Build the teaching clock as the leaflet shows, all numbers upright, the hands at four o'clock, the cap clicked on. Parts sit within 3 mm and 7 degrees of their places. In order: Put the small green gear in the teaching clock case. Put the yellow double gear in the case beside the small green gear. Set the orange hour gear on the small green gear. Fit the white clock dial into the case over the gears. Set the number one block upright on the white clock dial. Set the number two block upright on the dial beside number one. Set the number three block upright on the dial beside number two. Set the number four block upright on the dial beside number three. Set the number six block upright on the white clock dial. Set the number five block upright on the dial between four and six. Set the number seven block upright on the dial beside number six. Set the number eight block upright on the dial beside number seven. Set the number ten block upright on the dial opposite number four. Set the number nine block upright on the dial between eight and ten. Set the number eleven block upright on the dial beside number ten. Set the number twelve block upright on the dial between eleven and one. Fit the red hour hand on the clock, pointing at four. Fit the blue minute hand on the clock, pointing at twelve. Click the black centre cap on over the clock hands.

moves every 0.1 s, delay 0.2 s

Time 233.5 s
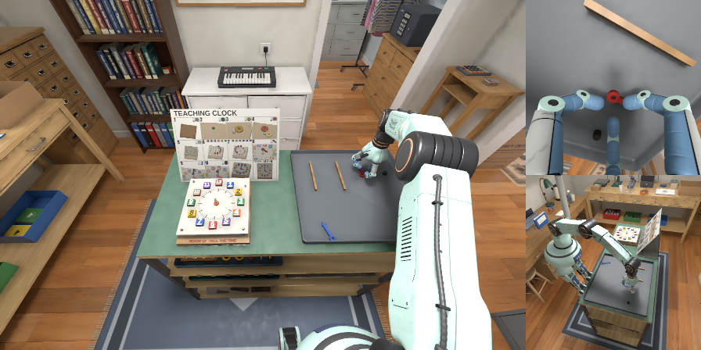C550 R608670396500600500506500600030t500477633i520512633m480511633e580573320 E500550

R500514500
R500506500
hold
hold
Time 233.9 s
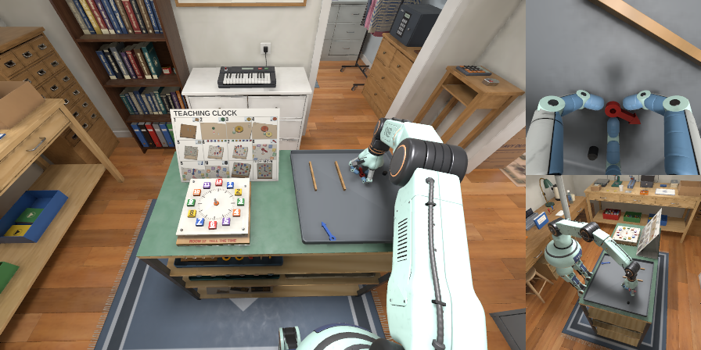C550 R608678396500600500506500600030t500477633i520512633m480511633e581579322 E500550

Rt500505500i496498500m504498500
hold
Rm504498500
Rt500504500i496498500m504498500
Ri496498500m504498500
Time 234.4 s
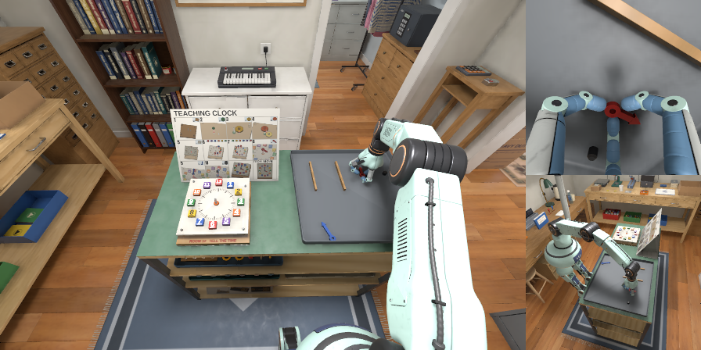C550 R608678396500600500506500600023t500481633i517510632m483510632e581579322 E500550

Rt500503500i496498500m504498500
Rt500500499i499499499m501499499
Rt500502498i496497497m504497497
Rt500505496i492496494m508496494
Ri491495494m509495494
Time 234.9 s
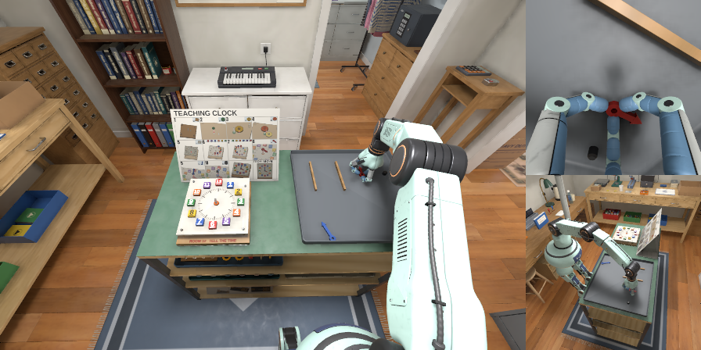C550 R608678396500600500506500600018t500483633i515509633m485509633e581579322 E500550

Ri492496495m508496495
hold
hold
R500492500
R500481500
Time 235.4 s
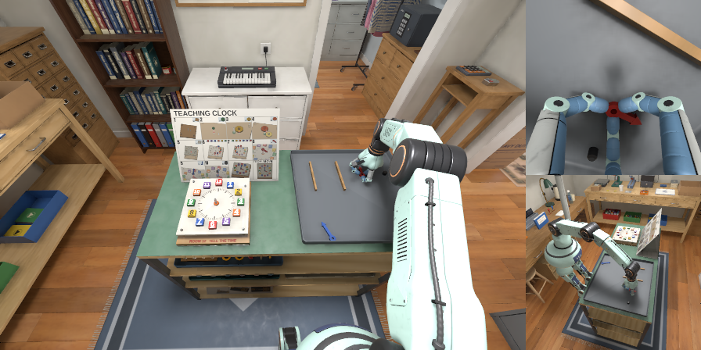C550 R608678396500600500506500600017t500484631i514508631m486508631e581579322 E500550

R500465499
R497453498500501500500
R483450495500506500500
R467456491500512500500
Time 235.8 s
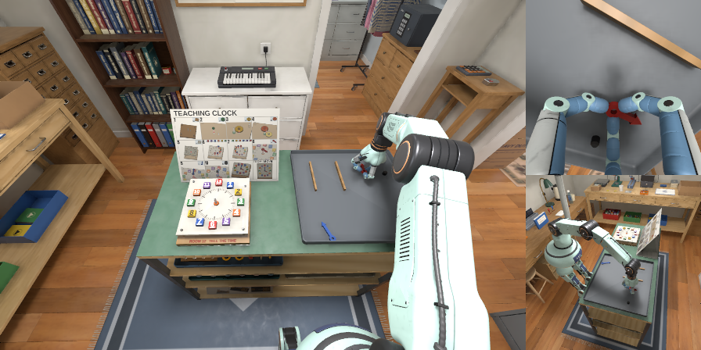C550 R608670396500600500506500600017t500484631i514508631m486508631e580573320 E500550

R452472486499518500500
R443489484499521500500
R439497483499522500500
R438499483500523500500
